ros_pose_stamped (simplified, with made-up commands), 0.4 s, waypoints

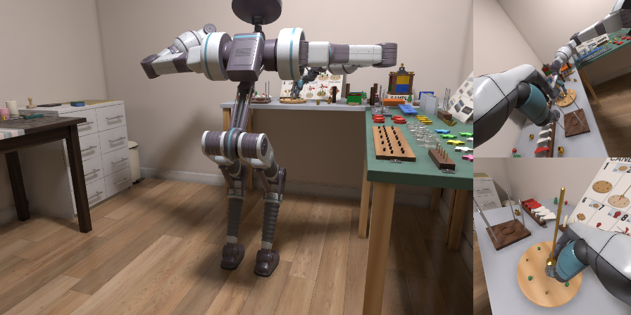R 672 -98 840, -26 34 -90, 81 59 -1, 8, tips 22 37 153, 24 77 154, 9 55 79. L 572 241 1088, 7 -37 -93, -19 91 -38, 32, tips 21 -32 153, 30 -84 155, 6 -84 154. Base. Camera -1533 -490 1032, 91 33 -26, 33 -94 -2
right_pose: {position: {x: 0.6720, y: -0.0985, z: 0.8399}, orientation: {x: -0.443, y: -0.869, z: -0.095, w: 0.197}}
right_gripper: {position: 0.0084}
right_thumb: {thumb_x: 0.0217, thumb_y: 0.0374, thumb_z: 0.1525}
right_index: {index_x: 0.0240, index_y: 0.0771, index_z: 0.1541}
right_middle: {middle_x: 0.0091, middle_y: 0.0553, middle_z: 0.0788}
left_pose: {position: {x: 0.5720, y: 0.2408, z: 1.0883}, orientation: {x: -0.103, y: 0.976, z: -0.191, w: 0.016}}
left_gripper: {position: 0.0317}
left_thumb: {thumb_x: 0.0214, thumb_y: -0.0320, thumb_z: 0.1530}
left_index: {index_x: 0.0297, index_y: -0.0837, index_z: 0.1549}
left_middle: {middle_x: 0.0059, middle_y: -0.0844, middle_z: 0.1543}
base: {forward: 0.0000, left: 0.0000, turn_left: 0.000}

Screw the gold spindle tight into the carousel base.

right_pose: {position: {x: 0.6695, y: -0.0990, z: 0.8360}, orientation: {x: -0.636, y: -0.741, z: -0.138, w: 0.168}}
right_gripper: {position: 0.0000}
right_thumb: {thumb_x: 0.0226, thumb_y: 0.0509, thumb_z: 0.1489}
right_index: {index_x: 0.0256, index_y: 0.0651, index_z: 0.1501}
right_middle: {middle_x: 0.0091, middle_y: 0.0562, middle_z: 0.0787}
left_pose: {position: {x: 0.5729, y: 0.2407, z: 1.0880}, orientation: {x: -0.103, y: 0.976, z: -0.191, w: 0.016}}
left_gripper: {position: 0.0314}
left_thumb: {thumb_x: 0.0213, thumb_y: -0.0312, thumb_z: 0.1532}
left_index: {index_x: 0.0297, index_y: -0.0839, index_z: 0.1550}
